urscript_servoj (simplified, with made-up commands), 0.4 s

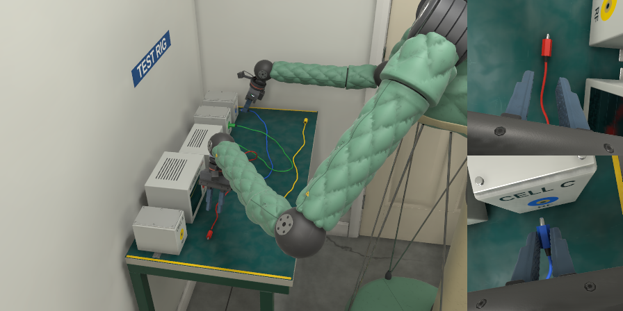R joints 21 25 -21 80 30 -67 -1, 866 -327 840, 41 11 -91, 26 -97 0, 14. L joints 24 40 -50 99 27 -103 138, 657 334 858, -2 40 -92, 99 11 3, 28. Torso joints 945. Base. Camera 23 1317 1878, 40 -72 -57, -89 -46 -5
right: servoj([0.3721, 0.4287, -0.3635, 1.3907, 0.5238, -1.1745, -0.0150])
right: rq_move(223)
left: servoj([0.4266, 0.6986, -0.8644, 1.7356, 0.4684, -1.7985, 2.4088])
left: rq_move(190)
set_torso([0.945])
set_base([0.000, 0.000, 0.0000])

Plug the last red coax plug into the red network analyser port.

right: servoj([0.3717, 0.4282, -0.3631, 1.3900, 0.5233, -1.1717, -0.0153])
right: rq_move(255)
left: servoj([0.3926, 0.7003, -0.8176, 1.6767, 0.4773, -1.7740, 2.4705])
set_base([0.000, 0.000, 0.0003])
